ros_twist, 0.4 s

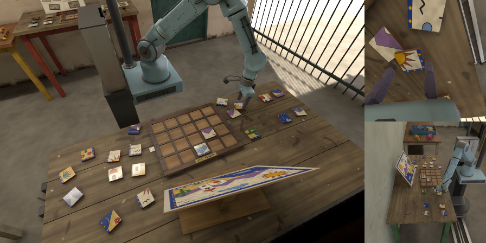R 388 -353 38, -18 -2 -98, 30 95 -7, 62. Base. Camera -113 -899 656, 22 63 -75, 93 -37 -4

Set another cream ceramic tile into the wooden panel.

twist: {linear: {x: -0.008, y: -0.001, z: -0.044}, angular: {x: 0.00, y: 0.00, z: 0.00}}
gripper: {position: 0.048}
cmd_vel: {linear: {x: 0.000, y: 0.000}, angular: {z: 0.000}}
